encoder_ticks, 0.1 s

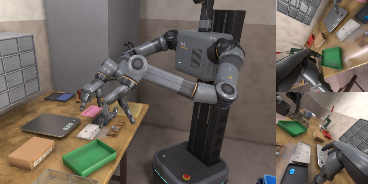R joints 54 41 -60 93 31 -52 51, 694 -44 85, 19 7 -98, 92 33 20, 71, tips 17 -13 122, 29 105 124, 6 44 75, -13 40 67. L joints 46 43 -34 92 32 -82 4, 691 255 145, 6 45 -89, -90 41 14, 71, tips 17 13 122, 29 -105 124, 6 -44 75, -13 -40 67. Torso joints 508. Camera 971 878 531, -47 -80 -36, -87 49 4
2660,2511,1361,3101,2399,1455,2625,71,17,-13,122,29,105,124,6,44,75,-13,40,67,2574,2532,1663,3095,2416,1111,2093,71,17,13,122,29,-105,124,6,-44,75,-13,-40,67,508

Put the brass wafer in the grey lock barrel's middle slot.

2672,2501,1355,3083,2417,1459,2606,63,17,-7,123,28,98,125,6,44,75,-13,39,68,2574,2532,1663,3095,2416,1111,2093,63,17,7,123,28,-98,125,6,-44,75,-13,-39,68,508
